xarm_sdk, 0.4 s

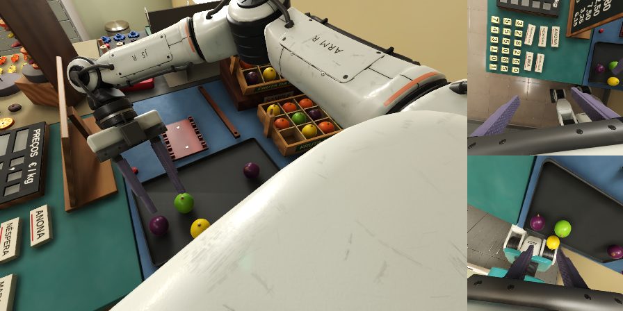R 372 -84 112, -69 5 -72, 5 -99 -12, 56. L 364 249 279, 0 0 -100, 0 -100 0, 128. Base. Head -42 52. Camera 126 -50 515, 46 -41 -79, -67 -74 0
right.set_servo_cartesian([371.8, -84.4, 112.1, -170.7, 43.3, 9.3])
right.set_gripper_position(374)
left.set_servo_cartesian([363.7, 248.8, 279.5, -180.0, 0.0, 0.1])
left.set_gripper_position(850)
base.move(0.0, 0.0, 0.0)
head.move(-42.0, 52.0)

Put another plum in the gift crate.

right.set_servo_cartesian([378.4, -43.3, 67.8, -170.0, 45.4, 4.2])
left.set_servo_cartesian([363.9, 248.6, 279.5, -180.0, 0.0, 0.1])
head.move(-41.8, 52.0)
